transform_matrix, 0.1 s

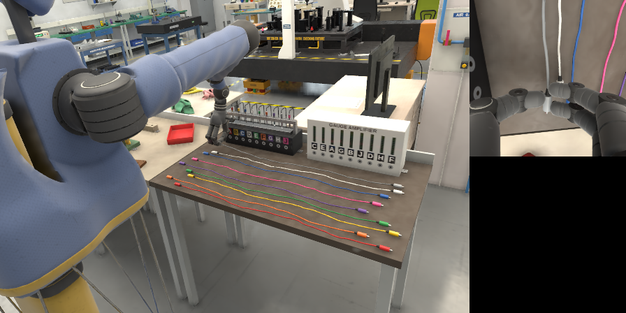R 829 120 44, -17 9 -98, -99 -3 17, 5, tips 0 -15 158, 15 10 160, -15 15 160. Base. Camera -345 -898 779, 70 55 -47, 57 -81 -10
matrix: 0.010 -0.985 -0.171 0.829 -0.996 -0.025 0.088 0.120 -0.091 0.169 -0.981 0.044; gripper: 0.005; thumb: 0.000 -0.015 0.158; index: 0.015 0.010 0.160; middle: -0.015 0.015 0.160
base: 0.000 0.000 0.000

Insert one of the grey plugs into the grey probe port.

matrix: -0.145 -0.979 -0.144 0.830 -0.985 0.130 0.110 0.105 -0.089 0.158 -0.983 0.073; gripper: 0.000; thumb: 0.000 -0.011 0.156; index: 0.015 0.006 0.159; middle: -0.015 0.012 0.159
base: 0.000 0.000 0.001
